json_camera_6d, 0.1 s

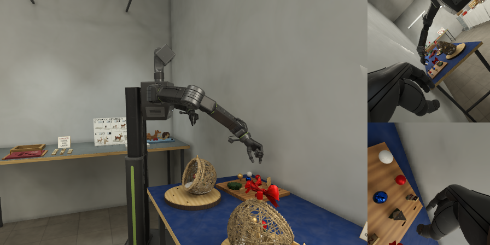R 363 193 1282, 4 86 -51, 92 17 36, 18, tips 13 18 104, 13 61 105, 5 36 63, -8 34 56, -18 33 50. L 72 10 1978, 11 94 -31, -22 33 92, 22, tips 12 -22 104, 20 -56 106, 5 -57 105, -8 -34 56, -18 -33 50. Base. Camera 473, -2 -99 -10
{"right": {"position": [0.363, 0.193, 1.282], "rotation": [-0.396, 0.481, 0.782, 0.917, 0.172, 0.359], "gripper": 0.018, "thumb": [0.013, 0.018, 0.104], "index": [0.013, 0.061, 0.105], "middle": [0.005, 0.036, 0.063], "ring": [-0.008, 0.034, 0.056], "little": [-0.018, 0.033, 0.050]}, "left": {"position": [0.072, 0.010, 1.978], "rotation": [-0.969, 0.036, -0.245, -0.220, 0.333, 0.917], "gripper": 0.022, "thumb": [0.012, -0.022, 0.104], "index": [0.020, -0.056, 0.106], "middle": [0.005, -0.057, 0.105], "ring": [-0.008, -0.034, 0.056], "little": [-0.018, -0.033, 0.050]}, "base": [0.000, 0.000, 0.000]}

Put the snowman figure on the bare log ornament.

{"right": {"position": [0.408, 0.233, 1.307], "rotation": [-0.440, 0.502, 0.745, 0.886, 0.110, 0.450], "gripper": 0.018, "thumb": [0.013, 0.018, 0.104], "index": [0.013, 0.061, 0.105], "middle": [0.005, 0.036, 0.063], "ring": [-0.008, 0.034, 0.056], "little": [-0.018, 0.033, 0.049]}, "left": {"position": [0.072, 0.010, 1.978], "rotation": [-0.969, 0.035, -0.245, -0.220, 0.333, 0.917], "gripper": 0.022, "thumb": [0.012, -0.022, 0.104], "index": [0.020, -0.057, 0.106], "middle": [0.005, -0.057, 0.105], "ring": [-0.008, -0.034, 0.055], "little": [-0.018, -0.033, 0.050]}, "base": [0.000, 0.000, 0.000]}
